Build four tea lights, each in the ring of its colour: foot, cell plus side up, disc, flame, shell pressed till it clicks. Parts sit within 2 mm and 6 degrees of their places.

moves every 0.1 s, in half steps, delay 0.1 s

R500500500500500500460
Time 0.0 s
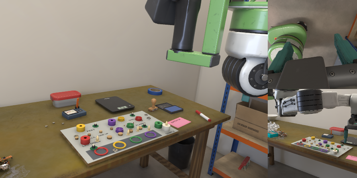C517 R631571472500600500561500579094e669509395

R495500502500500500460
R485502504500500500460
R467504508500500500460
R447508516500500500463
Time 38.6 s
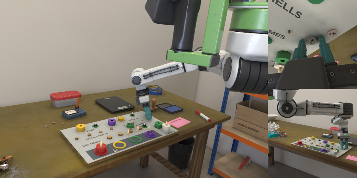C517 R529620511533594495505504600031e582531479

hold
hold
hold
hold
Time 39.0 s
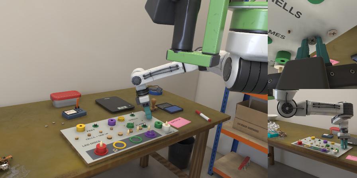C517 R529620511533594495505504600019e582531479

hold
R498496499500500500495
R500488496
R499476488
R501460467501500507500e534464499
R500448442502500514500
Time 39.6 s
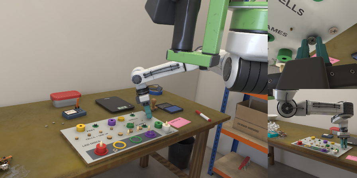C517 R529617510532594495505504600019e583530479

R501454418503500517500
R497468404502500519500
R498486398500500518500
R498498398500500518500
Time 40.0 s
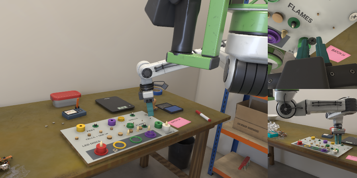C517 R529608494521598498504502600019e596523478

R499518401503502517500e541516489
R500536408503502517500
R499542430502500519500
R499536457501500516500
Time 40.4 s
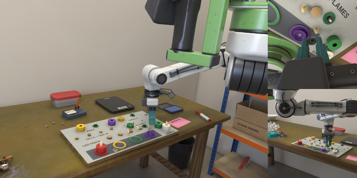C517 R529611473508600500504500600019e606526475

R499518479502500510500
R499506493
hold
hold
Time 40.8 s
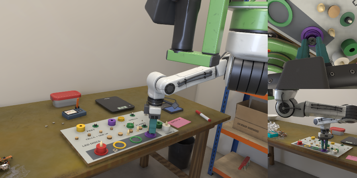C517 R528616466500600501504499600019e610532473

R502502501
R502506501
R502506501
R500504500500500500510
R500502500500500500506
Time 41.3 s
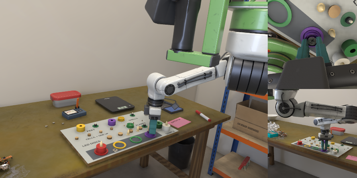C517 R529617467500600500504499600019e611533473

hold
hold
R499498502
R500486504500498500500
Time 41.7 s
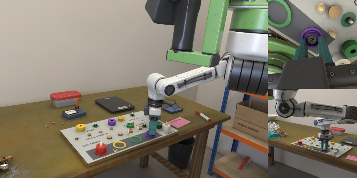C517 R529618467500600500504500600025e611533473

R495472513500492500500
R485466539500480500500
R475470568500466500500
R470488581500460500500
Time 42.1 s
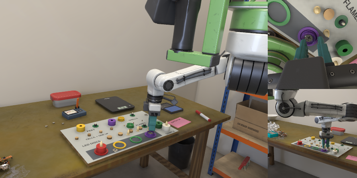C517 R527613471500600501497499600025e609529474

R470510577500462500500
R481520551500474500500e469504509
R493520523500488500500
R497512505
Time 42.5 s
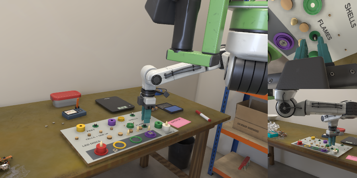C517 R522614486500600500471500596025e603527476

R500506500
hold
hold
R502514501
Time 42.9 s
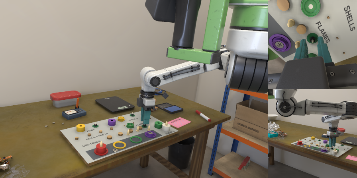C517 R521615487500600500470500595025e602528476

R502528501
R500524500
R498510499
R500504500
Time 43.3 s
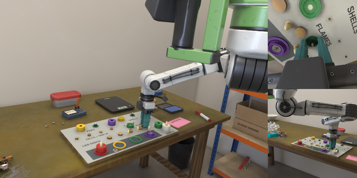C517 R521620487500600500470500595025e601531476

hold
hold
R500498500500500500484
hold
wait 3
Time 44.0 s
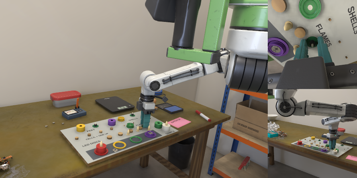C517 R521620487500600500470500595024e601532476

hold
R501496498
R502480496
R503460490500500500497
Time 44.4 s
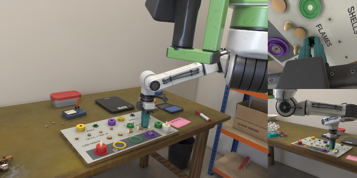C517 R521620487500600500470500595011e601531476

R509452469
R515458447
R520484429e521486495
R523512424
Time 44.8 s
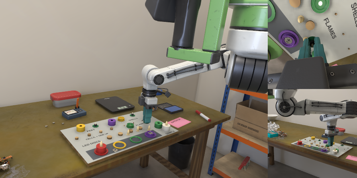C517 R523611480500600500470500595011e605526475

R517526439
R511526461
R505518480
hold
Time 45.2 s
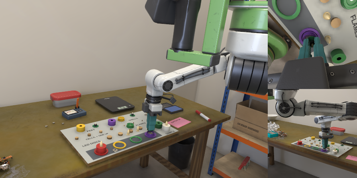C517 R527615468500600500470500595011e608529474

hold
hold
R500502500
R500506500
R500508500
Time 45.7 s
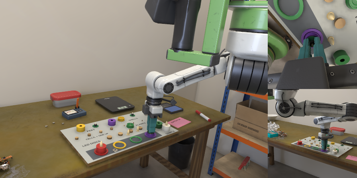C517 R527616467500600500470500595011e608530474

R500506500500500500506
hold
hold
R500500500
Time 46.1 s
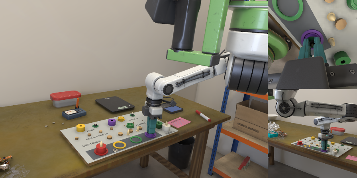C517 R527617467500600500470500595011e608531474

hold
hold
R500496500
R500484500
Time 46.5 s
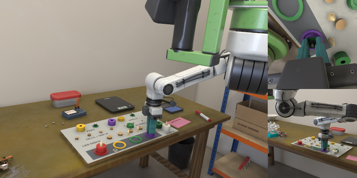C517 R527617467500600500470500595017e608531474

R501470503500500500506
R498470521
R495478540
R495496549
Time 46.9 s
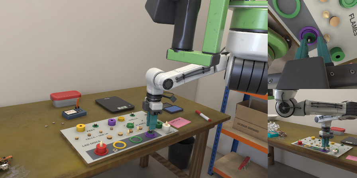C517 R527612470500600500470500595023e609528474

R496510547
R498510530
hold
R500500500
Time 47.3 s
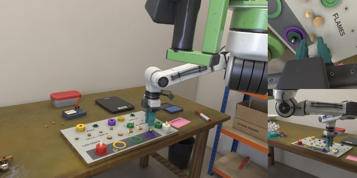C517 R526613478500600500470500595023e608527474

hold
R500502500
R500510500
R501520498
R499524497
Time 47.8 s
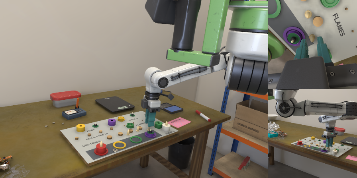C517 R526614478500600500470500595023e608528475

R498524499
R499516502
R502508501
hold
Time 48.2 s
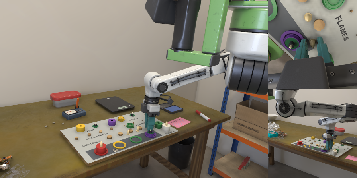C517 R526619478500600500470500595023e607532475

R500502500
R500500500500500500485
hold
hold
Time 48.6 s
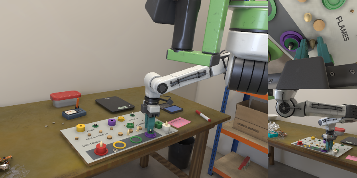C517 R526620478500600500470500595023e607532474

hold
hold
hold
R499496497e502490501
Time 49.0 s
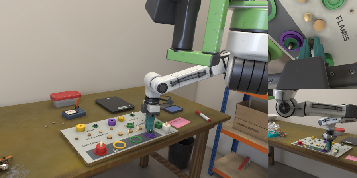C517 R526619478500600500470500595010e607532474

R500478496500500500497
R501460489
R504454471
R505462451
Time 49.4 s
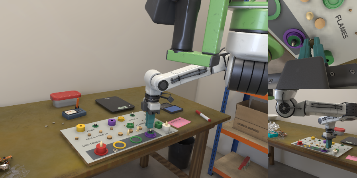C517 R526615477500600500470500595010e607528475

R505482451
R503502463
R501506480
hold
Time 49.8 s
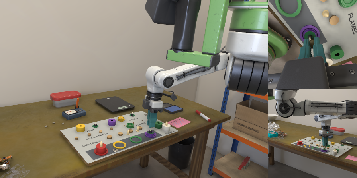C517 R527611468500600500470500595010e609527474

R501500498
hold
R500502500
R500508500
R500514500
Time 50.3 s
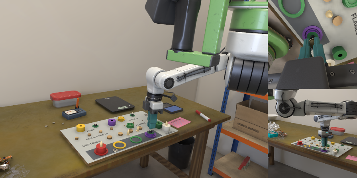C517 R527611467500600500470500595010e609527474

R500520500
R500522500
R501518498
R501510498
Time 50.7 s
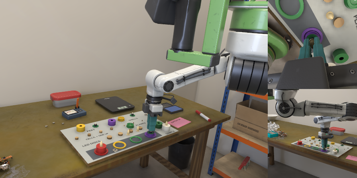C517 R527614467500600500470500595010e609530474

R501504498
R503498499500500500506
Re500494500
hold
hold
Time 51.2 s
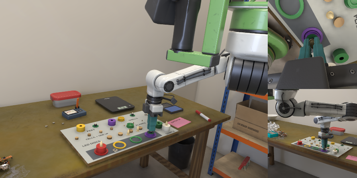C517 R527614467500600500470500595010e609529474

hold
hold
R500496500
R500480500
R497464501500500500535
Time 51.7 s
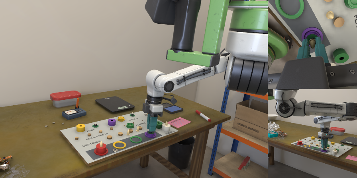C517 R527614467500600500470500595016e609529474

R486458506
R471460512
R445476524
R425492534e425494520
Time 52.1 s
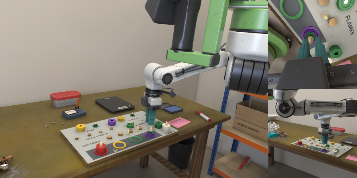C517 R524606468500600500470500595018e607524475

R411500538
R408498541
R405500542
R406502540
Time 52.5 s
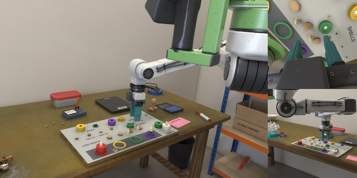C517 R506605476500600500470500595051e589524479

R409520539e412518500
R418538537e412526496
R439542527e434530493
R461536519
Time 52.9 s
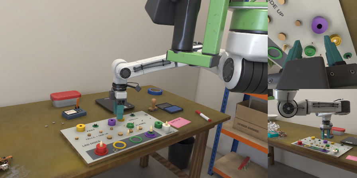C517 R486609485500600500470500595051e569529479

R482522509
R495508502
hold
hold
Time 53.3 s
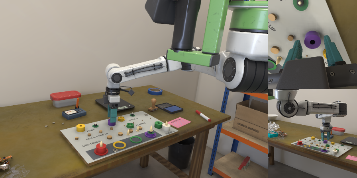C517 R481614487500600500470500595051e563533478

R502516501
R500530500
R501526498
R500512500
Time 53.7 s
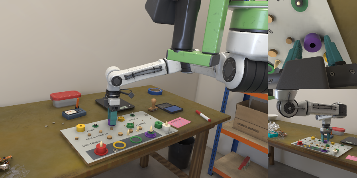C517 R481619487500600500470500595051e563535478

hold
hold
R501498498500500500476
hold
hold
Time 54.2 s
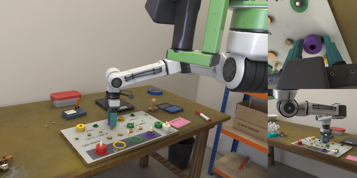C517 R481620487500600500470500595051e563536478

hold
R500500500
hold
R500498500
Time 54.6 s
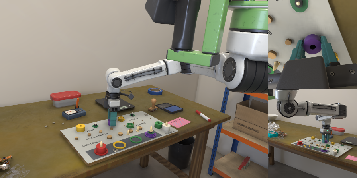C517 R481619487500600500470500595038e563536478

R503486499
R511472496
R531450487e541462507
R556438474e563452509
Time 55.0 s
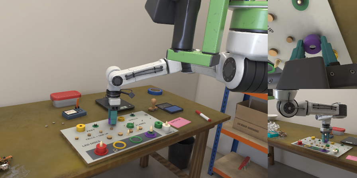C517 R482617487500600500470500595037e564534478

R575444466e580458507
R590464460e589468502
R595480458e593480498
R595494458e588486491
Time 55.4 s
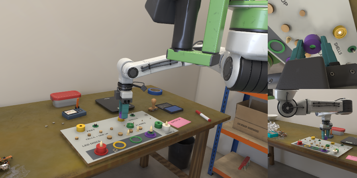C517 R497605480500600501470499595037e581525480

R595500458e588492486
R593502458e590490483
R582500463
R565504470
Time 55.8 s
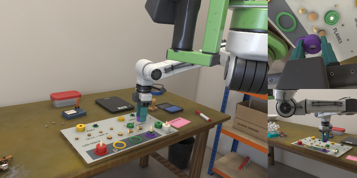C517 R518605471500600501470499595037e600523477

R540512482
R517522493
R504528497
R501526498
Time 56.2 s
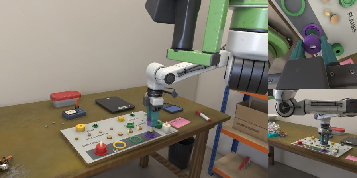C517 R527607467500600500470500595037e609524474

R500516500
hold
hold
hold
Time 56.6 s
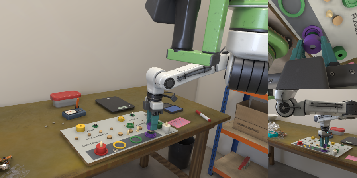C517 R527611467500600500470500595037e609527474

hold
R500512500
R500524500
R497526501
R498522499
